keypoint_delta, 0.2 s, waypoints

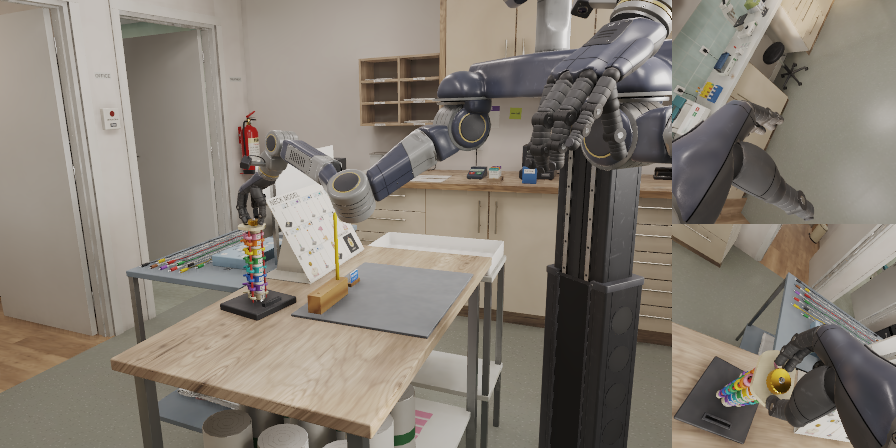R -238 310 1432, 0 100 0, -77 0 63, 38, tips 15 20 124, 24 73 125, 7 73 125, -10 40 66, -22 39 59. L 259 66 577, 0 100 0, 92 0 40, 96, tips 15 12 123, 21 -106 124, 4 -106 125, -13 -107 122, -28 -104 102. Base. Camera 565, -1 23 97, 100 4 0

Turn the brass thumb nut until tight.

R501500500506501524492501477t499500500i500499500m500500499r500500500l500500500 L500500500500501500500500500 B500500500
